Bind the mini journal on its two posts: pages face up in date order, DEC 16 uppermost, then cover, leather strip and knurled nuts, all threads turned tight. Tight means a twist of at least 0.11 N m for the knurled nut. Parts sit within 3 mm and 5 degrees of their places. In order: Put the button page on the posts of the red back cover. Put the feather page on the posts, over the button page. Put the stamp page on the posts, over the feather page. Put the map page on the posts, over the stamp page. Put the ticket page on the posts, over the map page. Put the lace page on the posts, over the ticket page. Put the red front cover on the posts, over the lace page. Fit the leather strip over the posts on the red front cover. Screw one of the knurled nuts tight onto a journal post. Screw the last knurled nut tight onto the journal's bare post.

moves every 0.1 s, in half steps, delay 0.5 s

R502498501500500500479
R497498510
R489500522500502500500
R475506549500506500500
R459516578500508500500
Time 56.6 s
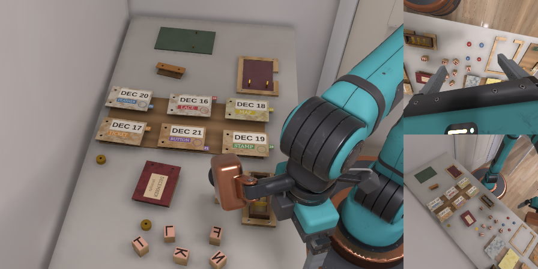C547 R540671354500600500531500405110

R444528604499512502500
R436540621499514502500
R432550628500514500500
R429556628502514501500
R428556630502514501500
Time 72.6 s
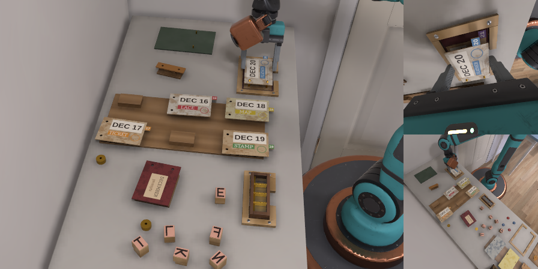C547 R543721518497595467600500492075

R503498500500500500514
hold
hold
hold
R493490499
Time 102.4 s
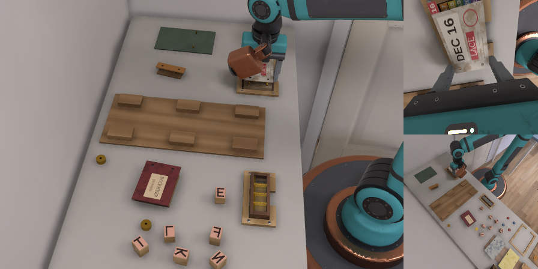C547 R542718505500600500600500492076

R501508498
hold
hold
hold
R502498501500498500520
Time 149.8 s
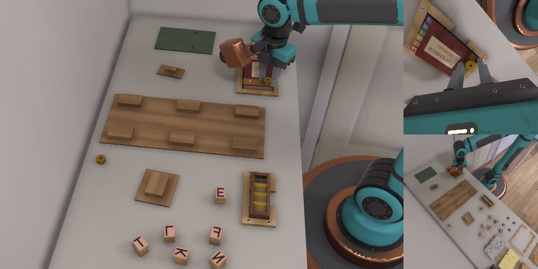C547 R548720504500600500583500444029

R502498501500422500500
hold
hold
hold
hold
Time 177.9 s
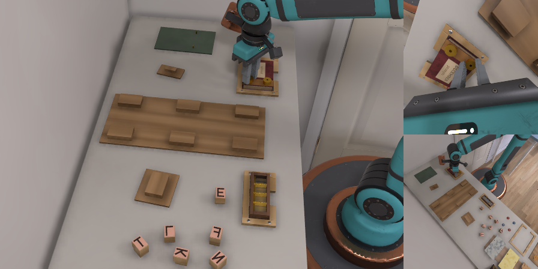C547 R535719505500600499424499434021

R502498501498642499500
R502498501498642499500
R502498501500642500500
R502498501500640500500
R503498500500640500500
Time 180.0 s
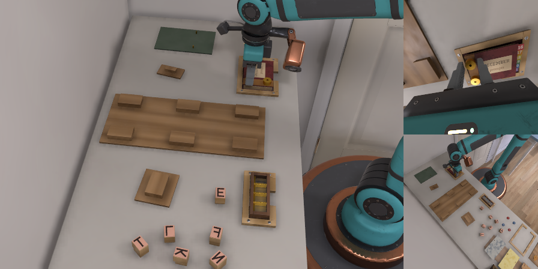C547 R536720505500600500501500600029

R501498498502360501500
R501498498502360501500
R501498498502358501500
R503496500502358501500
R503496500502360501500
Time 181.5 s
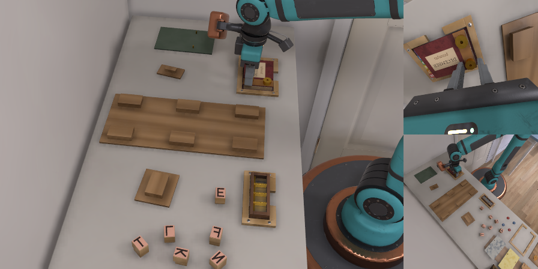C547 R535719505500600500491500400029

R503498500499360502500
R503498500500360500500
R501498498500358500500
R500498500500358500500
R502498501500360500500
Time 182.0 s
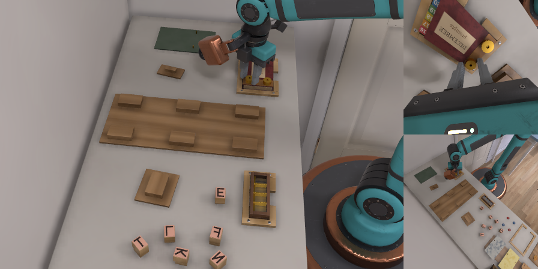C547 R535720505500600500580500440029

R502498501500380500500
R503498500500422500500
hold
hold
hold
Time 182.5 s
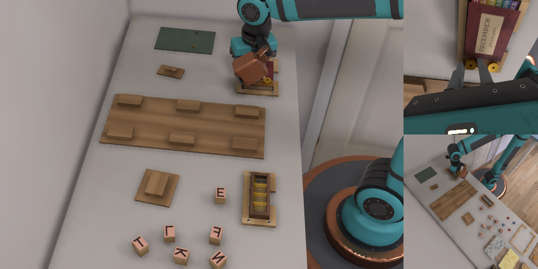C547 R535720505500600500593500536029

hold
R501498498500546500471
R503498500500592500500
R503498500500628500500
R503498500500638500500
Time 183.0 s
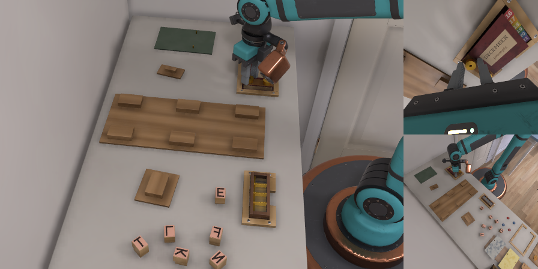C547 R536720505500600500568501573029

R503498500500640500500
R501498498500642500500
R503498500500642500500
R503498500500642500500
R503498500500640500500
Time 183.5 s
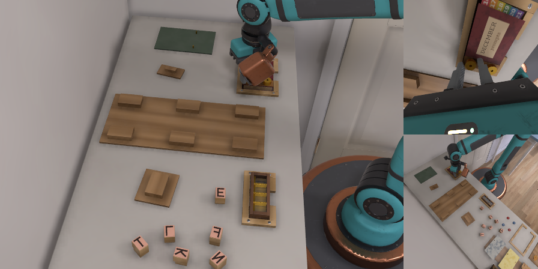C547 R536720505500600500595500532029

R503498500500640500500
R501498498500640500500
R501498498500642500500
R501498498500642500500
R501498498500642500500
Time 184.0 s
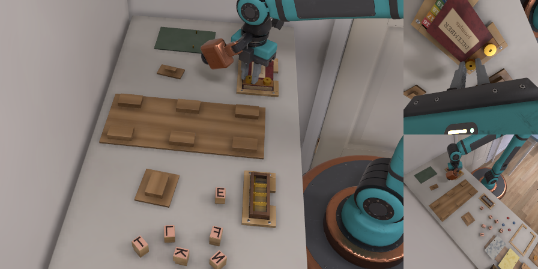C547 R536720505500600500576500436021

R501498498500640500500
R501498498500640500500
R501498498500640500500
R501498498500640500500
R501498498500642500500
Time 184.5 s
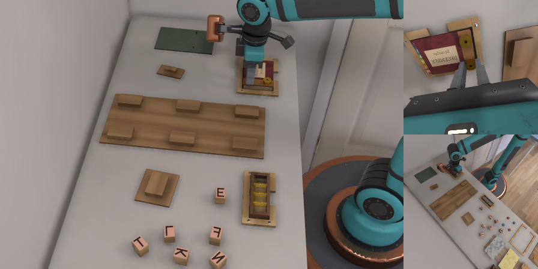C547 R536720505500600500485500401021

R501498498500642500500
R503498500500642500500
R502498501500640500500
R502498501500640500500
R500498500500640500500
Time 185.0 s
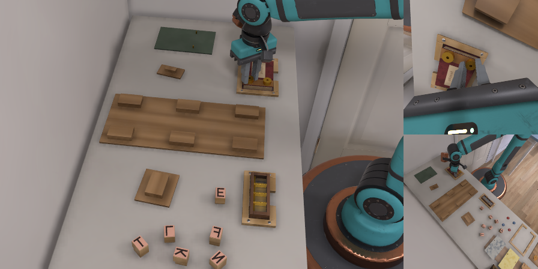C547 R536720505500600500408500460021

R500498500500642500500
R500498500500642500500
R503498500499642502500
R503498500499640502500
R503496500499620502500
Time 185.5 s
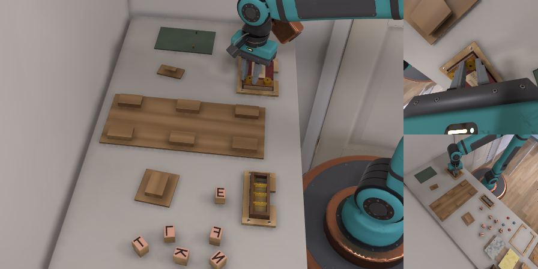C547 R536720505500600500418500557021

R502496501500578500500
hold
hold
hold
R503498500500500500500
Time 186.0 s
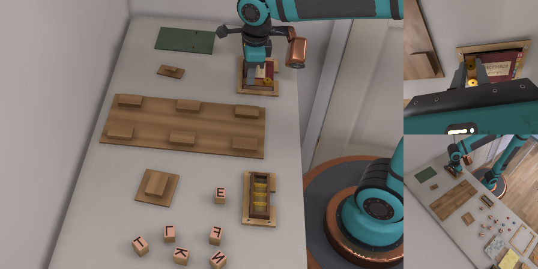C547 R536720505500600500506500600021

R503498500500494500510
R501498498500460500508
R501498498500414500500
R501498498500378500500
R503498500500362500500
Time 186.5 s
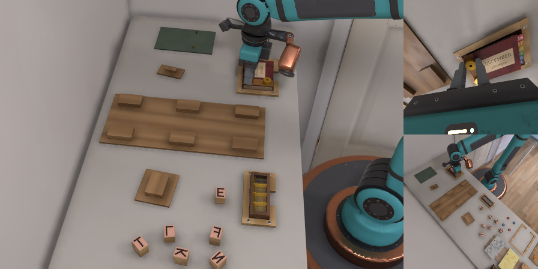C547 R535720505500600500530500595021

R503498500500360500500
R503498500502360501500
R501498498502360501500
R501498498502358501500
R501498498502358501500
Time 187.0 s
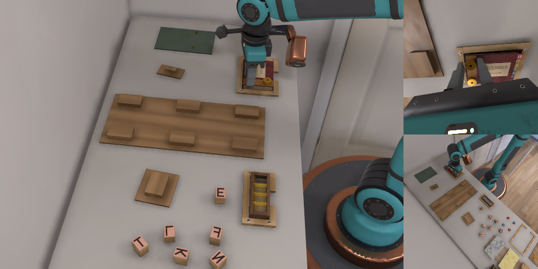C547 R535720505500600500483500599029

R503498500500358500500
R503496500502360501500
R503496500502360501500
R503498500502360501500
R503498500500360500500
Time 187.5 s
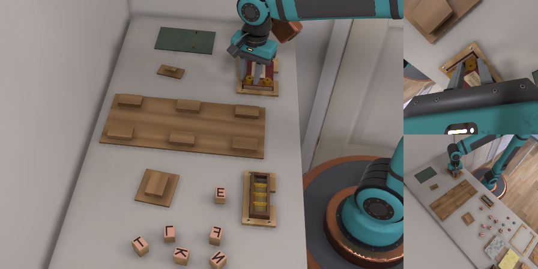C547 R535720505500600500407500537029

R503498500500360500500
R500498500500358500500
R503498500500358503500
R501498498499358502500
R503498500499360502500
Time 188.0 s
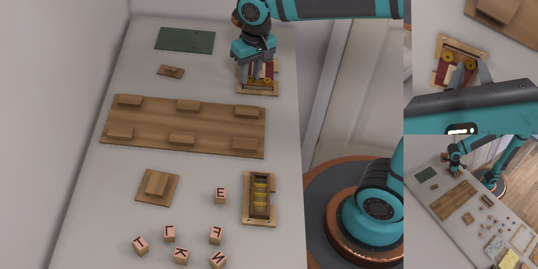C547 R536720505500600500420500441029

R501498498500360500500
R502498501500360500500
R503498500500360500500
R502498501500360500500
R503498500499358502500
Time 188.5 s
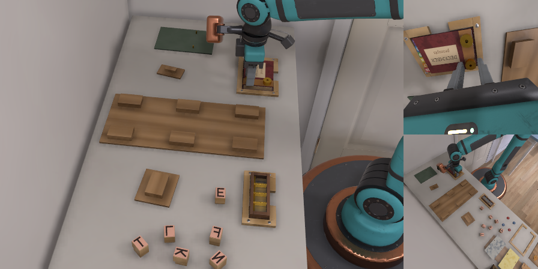C547 R536720505500600500509500400029

R501498498500358500500
R501498498500358500500
R501498498500360500500
R502498501500360500500
R502498501500376500500
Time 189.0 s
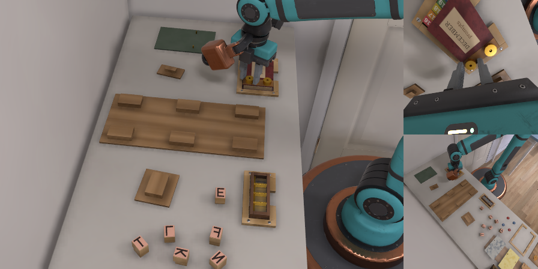C547 R536720505500600500589500455029

R502498501500418500500
R501498498
hold
R501498498500498500500
hold
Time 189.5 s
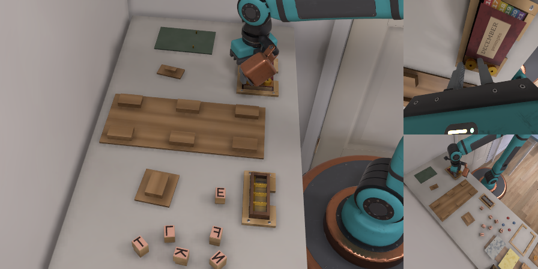C547 R536720505499600500585501552029

hold
R503498500500546500471
R503498500500592500500
R503498500500630500500
R503498500500638500500
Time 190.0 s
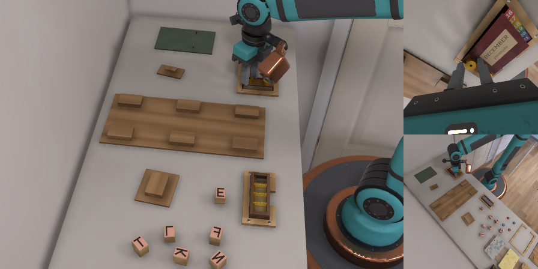C547 R535720505499600500569501573029

R503498500500640500500
R503498500500640500500
R503498500500642500500
R501498498500640500500
R501498498500642500500
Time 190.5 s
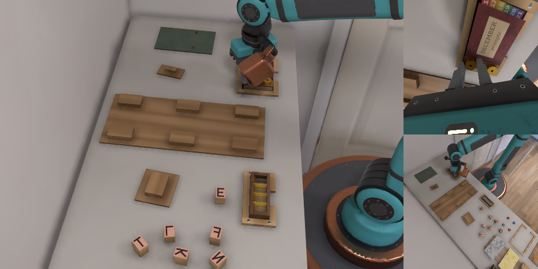C547 R536720505500600500595500531021

R501498498500640500500
R503498500500642500500
R503498500500640500500
R503498500500642500500
R501498498500640500500
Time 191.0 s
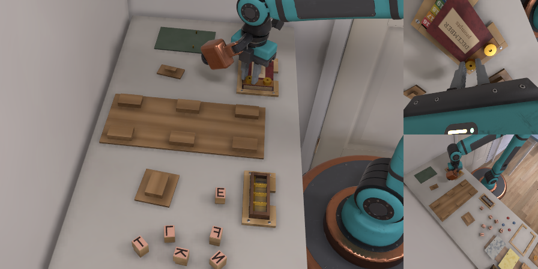C547 R536720505500600500577500436021

R501498498500642500500
R501498498500640500500
R501498498500642500500
R501498498500640500500
R501498498500640500500
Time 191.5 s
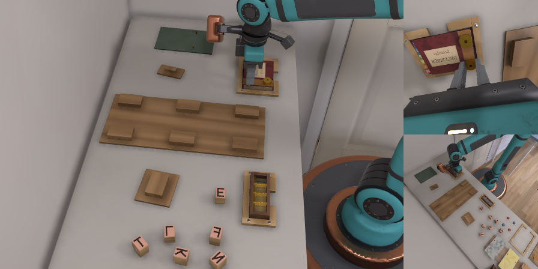C547 R536720505500600500485500401021

R503498500500640500500
R502498501500642500500
R502498501500642500500
R502498501500642500500
R501498498500640500500
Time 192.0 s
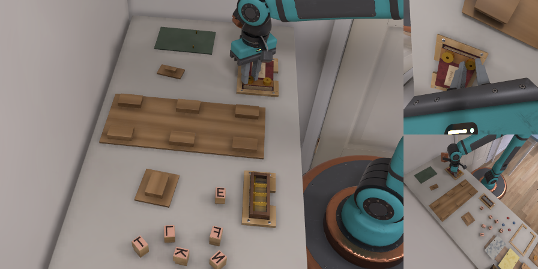C547 R536720505500600500408500460021

R501498498500640500500
R501498498500640500500
R502498501500642500500
R502498501499642502500
R502498501499620502500
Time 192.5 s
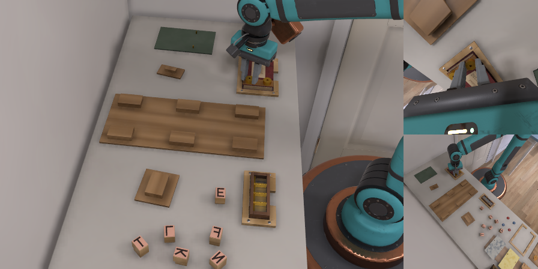C547 R536720505500600500418500558021

R503496500499578502500
hold
hold
hold
hold
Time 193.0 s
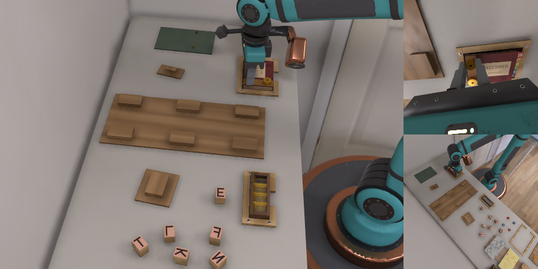C547 R535720505500600500506500600021

R501498498500454500510
R501498498500408500508
R501498498500370500500
R502498501500360500500
R503498500500358500500
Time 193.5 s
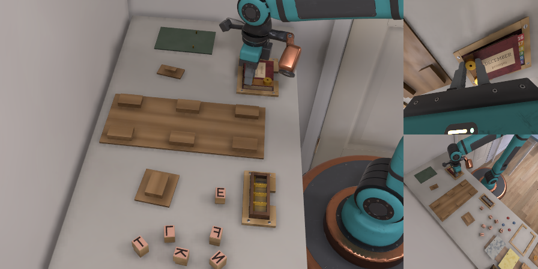C547 R536720505500600500530500595021

R503498500502358501500
R503498500502358501500
R503498500502358501500
R503498500503358500500
R501498498502358501500
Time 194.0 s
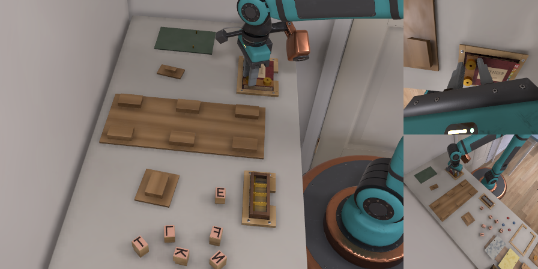C547 R536720505500600499461500592029

R501498498502358501500
R501498498500358500500
R503498500500358500500
R503498500500358500500
R503496500500358503500
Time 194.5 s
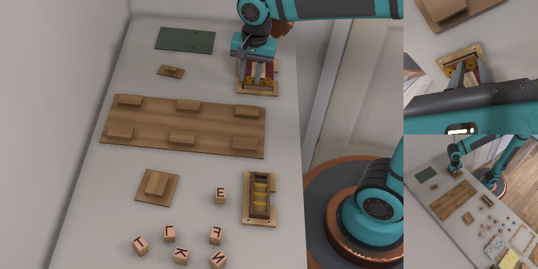C547 R536720505500600500401500514029

R503496500500358503500
R503498500499358502500
R503498500500358500500
R500498500500358500500
R500498500500358500500
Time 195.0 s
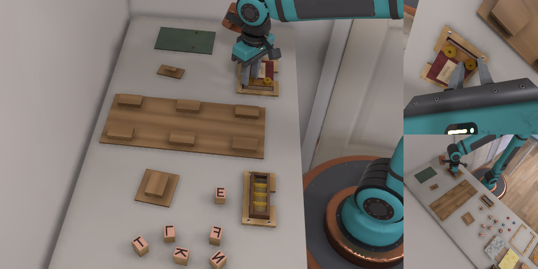C547 R536720505501600500437500423029

R501498498499358502500
R503498500499358502500
R503498500499362502500
R503498500500398500500
hold
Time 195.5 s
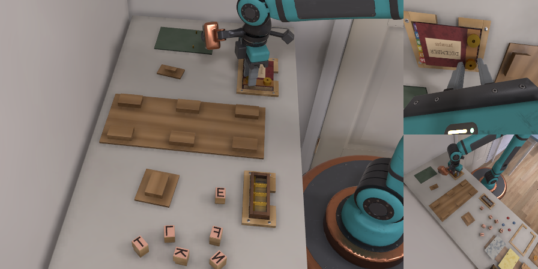C547 R536720505500600500534500406029

R501498498500480500500
hold
R502498501500500500500
R502498501
R502498501500522500471
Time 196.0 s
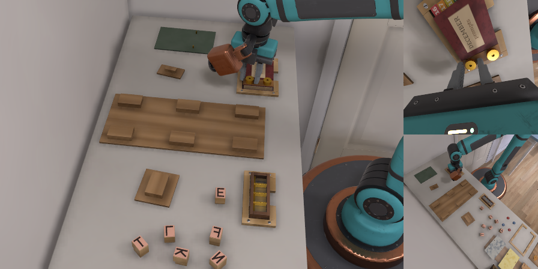C547 R536720505500600500595500470029

R501498498500564500500
R501498498500606500500
R501498498500632500500
R501498498500640500500
R503498500500642500500
